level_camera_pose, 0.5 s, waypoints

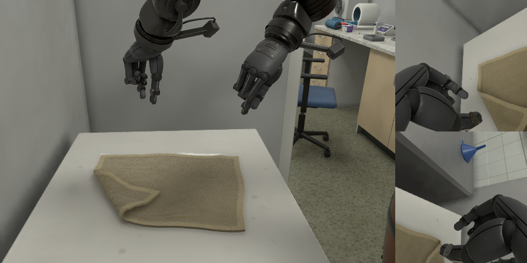R 92 204 589, -28 95 13, -55 -5 -83, 14, tips 12 20 105, 13 58 105, 5 37 63, -9 34 56. L -92 201 642, 0 100 -1, 62 -1 -78, 13, tips 12 -21 105, 13 -58 106, 5 -37 63, -9 -34 56. Camera 1289, 0 39 92, 100 0 0
R523551397472595513445495417014t500500500i500500500m500500500r500500500 L477550411500600499562499422013t500500500i500500500m500500500r500500500

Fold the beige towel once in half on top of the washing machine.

R519557391467594509475500403014 L474556413500600500564500423013
